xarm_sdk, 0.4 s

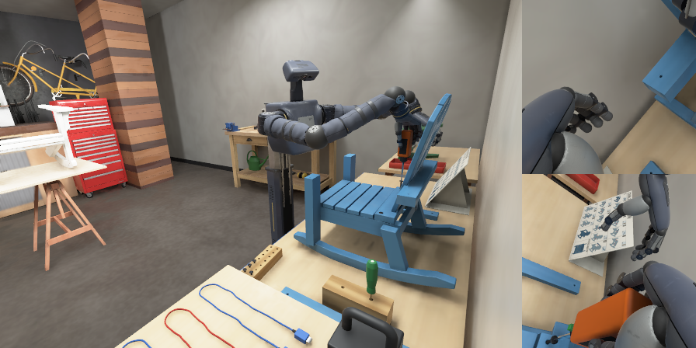R 592 57 425, 6 3 -100, 7 100 3, 37, tips 15 21 124, 21 71 125, 4 74 125, -14 66 121, -27 68 109. L 599 243 398, 0 0 -100, -99 13 0, 73, tips 15 -3 124, 21 -91 126, 4 -91 125, -13 -91 121, -28 -93 108. Base. Camera 1036 -1052 664, -75 59 -30, 63 77 -7
right.set_servo_cartesian([591.7, 57.1, 425.1, 178.2, 3.2, 175.9])
right.set_gripper_position(329)
right.move_thumb(14.8, 20.5, 124.2)
right.move_index(21.2, 71.2, 125.4)
right.move_middle(4.4, 74.2, 125.3)
right.move_ring(-14.1, 65.5, 120.6)
right.move_little(-27.5, 68.0, 109.3)
left.set_servo_cartesian([599.1, 242.6, 397.9, -180.0, -0.1, -97.5])
left.set_gripper_position(649)
left.move_thumb(15.3, -2.6, 124.2)
left.move_index(21.2, -90.7, 125.6)
left.move_middle(4.1, -90.9, 125.3)
left.move_ring(-12.6, -91.2, 121.5)
left.move_little(-27.9, -93.1, 107.8)
base.move(0.0, 0.0, 0.0)

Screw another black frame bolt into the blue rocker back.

right.set_servo_cartesian([595.7, 60.1, 417.2, 178.2, 3.3, 175.9])
right.set_gripper_position(197)
right.move_thumb(16.7, 52.4, 114.1)
right.move_index(20.5, 55.2, 121.3)
right.move_middle(4.7, 61.1, 121.2)
right.move_ring(-13.8, 64.9, 120.3)
right.move_little(-27.4, 67.9, 109.2)
left.set_servo_cartesian([598.5, 242.7, 398.0, -179.9, -0.1, -97.5])
left.set_gripper_position(650)
left.move_thumb(15.3, -2.7, 124.2)
left.move_index(21.2, -90.9, 125.8)
left.move_middle(4.1, -91.2, 125.6)
left.move_ring(-12.6, -91.9, 121.1)
left.move_little(-27.9, -93.2, 108.1)
